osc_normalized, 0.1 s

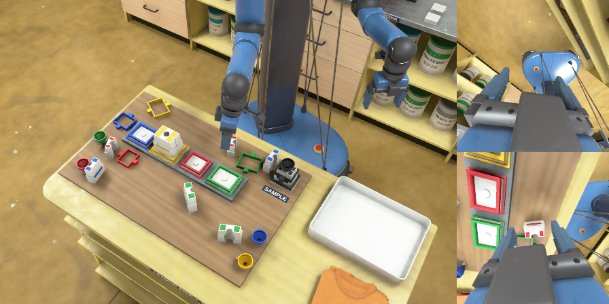R 309 -347 85, -5 -10 -99, -91 42 0, 74. L 330 172 107, 0 0 -100, -19 -98 0, 94. Base. Camera 1173 -580 1188, -58 16 -80, 27 96 0

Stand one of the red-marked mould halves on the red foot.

[0.004, 0.020, -0.004, -0.007, -0.003, -0.020, -0.57, 0.000, 0.000, 0.000, 0.000, 0.000, 0.000, -1.00, 0.000, 0.000, 0.000]
